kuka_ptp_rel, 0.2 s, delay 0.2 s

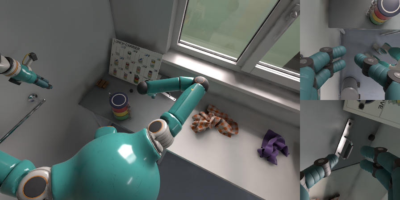R joints 70 86 -71 135 52 -100 100, 391 -408 142, 33 -55 -77, 72 -37 58, 32, tips 0 -27 145, 12 23 146, -12 22 146. L joints 117 69 -54 101 118 -102 108, 385 138 473, 22 -23 -95, -78 -62 -3, 12, tips 0 15 145, 12 -14 147, -12 -14 147. Torso joints 483. Base. Camera -151 -88 997, 47 -24 -85, -41 -91 4

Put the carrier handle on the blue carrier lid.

R: PTP_REL {A1 -4.55, A2 1.76, A3 -0.73, A4 -0.94, A5 -6.80, A6 2.45, A7 8.63}
R: GRIP(32.5)
R: SET_thumb({thumb_x 0.0, thumb_y -5.6, thumb_z 1.8})
R: SET_index({index_x 0.0, index_y 5.5, index_z 1.4})
R: SET_middle({middle_x 0.0, middle_y 5.1, middle_z 1.0})
L: GRIP(11.8)
